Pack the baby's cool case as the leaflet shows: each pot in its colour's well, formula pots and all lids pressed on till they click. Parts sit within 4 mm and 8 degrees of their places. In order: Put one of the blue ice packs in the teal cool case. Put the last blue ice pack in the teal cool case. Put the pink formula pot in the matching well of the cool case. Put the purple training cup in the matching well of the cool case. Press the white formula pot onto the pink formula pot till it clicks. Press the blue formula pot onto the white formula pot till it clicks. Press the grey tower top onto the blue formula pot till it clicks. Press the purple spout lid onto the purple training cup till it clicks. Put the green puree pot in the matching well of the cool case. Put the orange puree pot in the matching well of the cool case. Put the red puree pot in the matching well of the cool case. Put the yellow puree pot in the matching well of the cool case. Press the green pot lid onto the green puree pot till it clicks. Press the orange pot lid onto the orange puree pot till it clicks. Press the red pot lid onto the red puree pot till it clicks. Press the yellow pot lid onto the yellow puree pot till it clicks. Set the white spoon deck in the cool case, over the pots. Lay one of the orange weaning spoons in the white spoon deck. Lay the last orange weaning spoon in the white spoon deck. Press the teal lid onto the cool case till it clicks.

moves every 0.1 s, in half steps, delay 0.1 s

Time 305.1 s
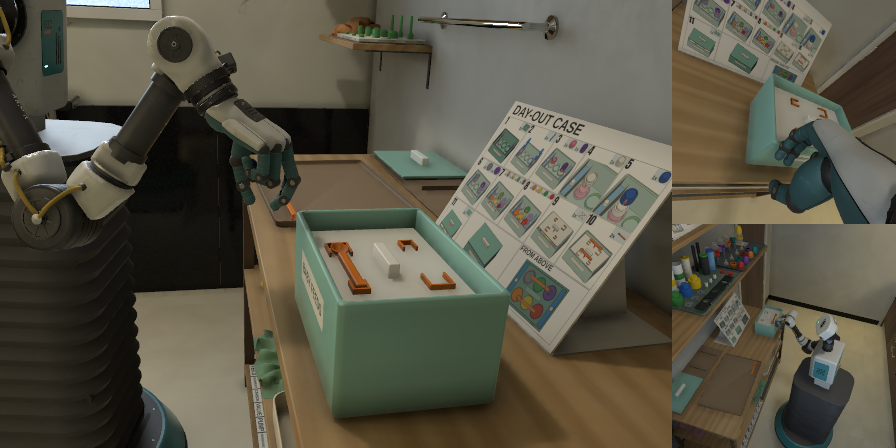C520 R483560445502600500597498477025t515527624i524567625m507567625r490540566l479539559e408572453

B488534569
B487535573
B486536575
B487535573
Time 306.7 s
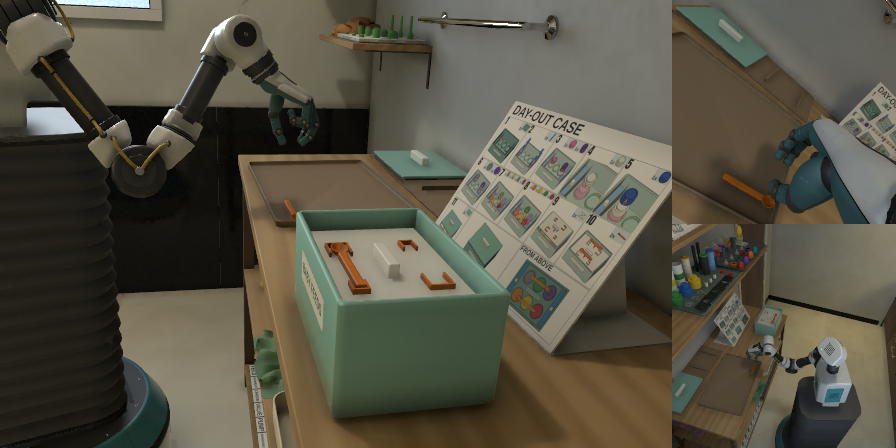C520 R485560543501600501597498525025t515527624i524567625m507567625r490540566l479539559e415572514

hold
R498524501
R498552499
R496576499
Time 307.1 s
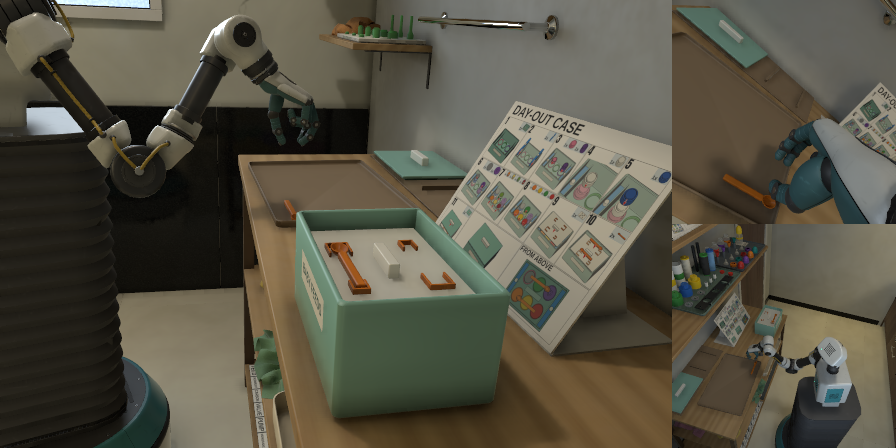C520 R485561543502600501597498525025t515527624i524567625m507567625r490540566l479539559e414573514

R498584501
R498588501
R498588501
R496574501
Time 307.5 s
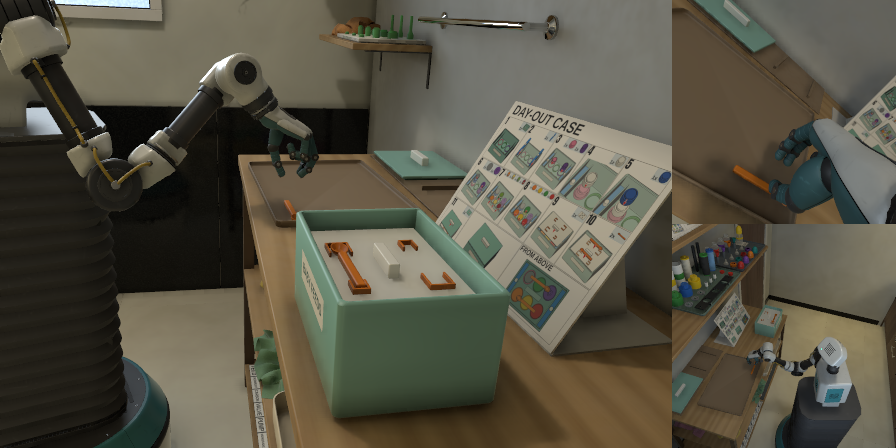C520 R485579543501600501597499525025t515527624i524567625m507567625r490540566l479539559e404579510

R496560501
R498542501
R498528501
R498512501
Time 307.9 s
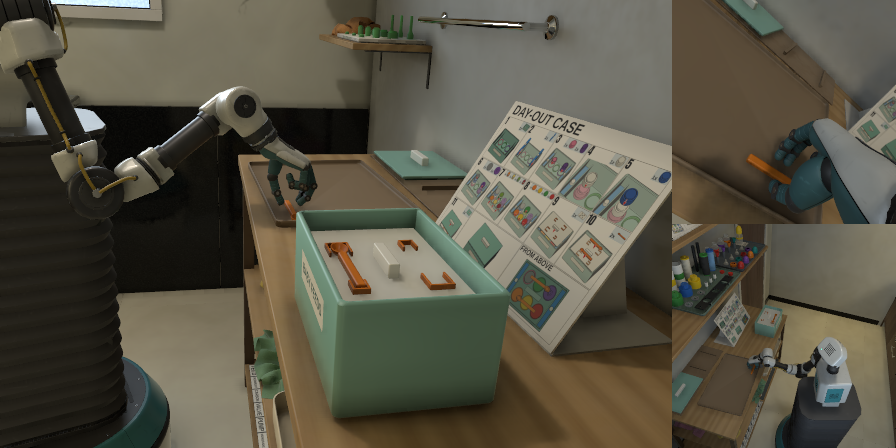C520 R485593543501600501597499525025t515527624i524567625m507567625r490540566l479539559e396582509

hold
hold
Rt500504500i500495500m500495500
hold
Rt500504500i500495500m500495500
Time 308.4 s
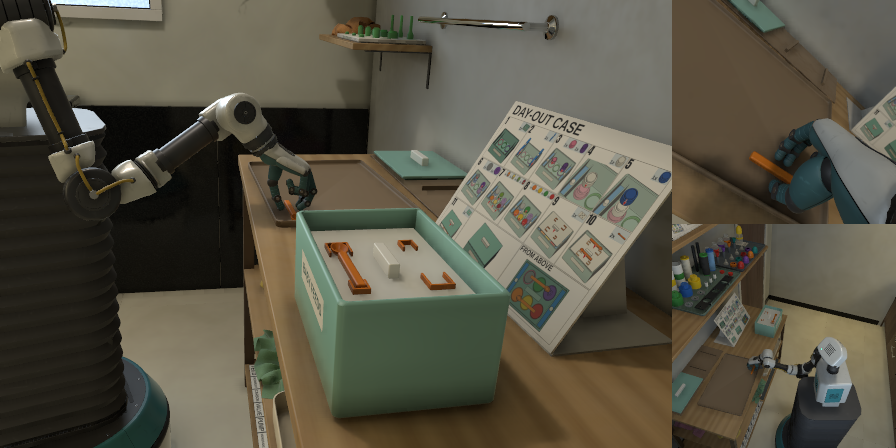C520 R485595543502600501597498525023t515528624i524565625m507565625r490540566l479539559e395582508

Rt500503500i500495500m500495500
Rt500503500i500495500m500495500
Rt500503500i500495500m500495500
Rt500503500i500495500m500495500
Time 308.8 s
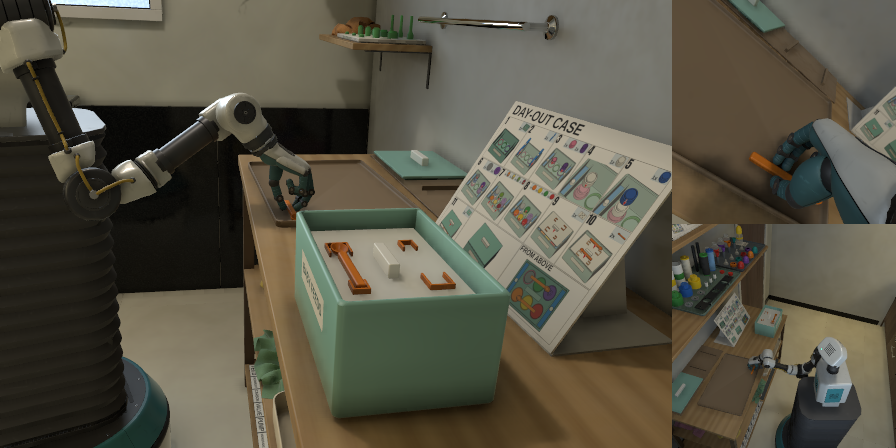C520 R485595543502600501597498525011t515532624i524558625m507559625r490540566l479539559e395582508

Rt500501500i500499500m500499500
Rt500505498i499498498m499498498r500500499l500501499
Rt501508498m499498498r500500497l501500497
Rt501508498i499496499m500496498l501500497
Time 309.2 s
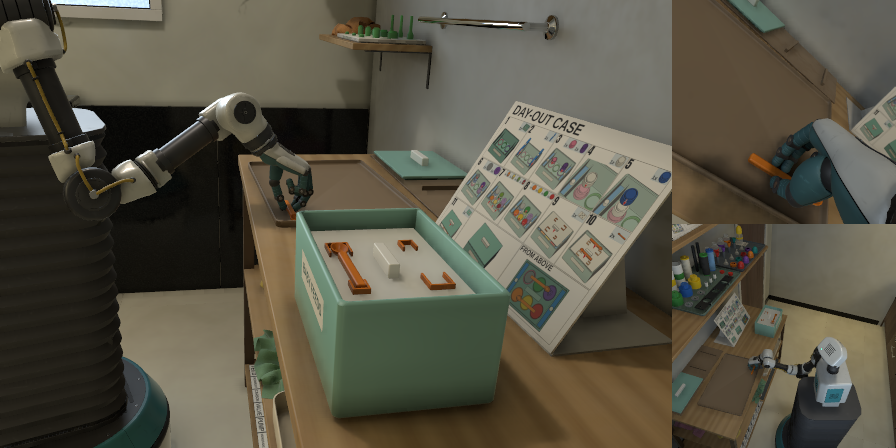C520 R485595543502600501597498525009t515532624i524556625m506557626r490541566l479539559e395582508

Rr500500497l501500497
Rr500500497l500500498
Rr500500497l500500498
hold
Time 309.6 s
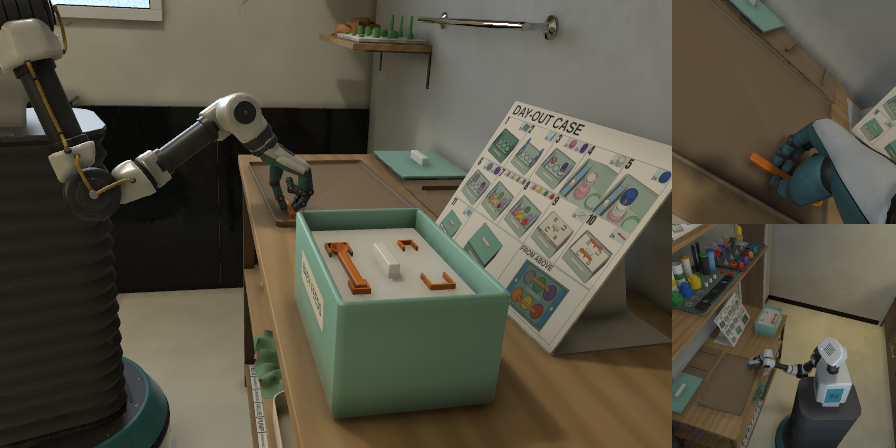C520 R485595543502600501597498525008t515533624i523556626m507557625r490540562l479539555e395582508

Rr500501497l500501498
hold
R499498502
Rr499501499l500501499
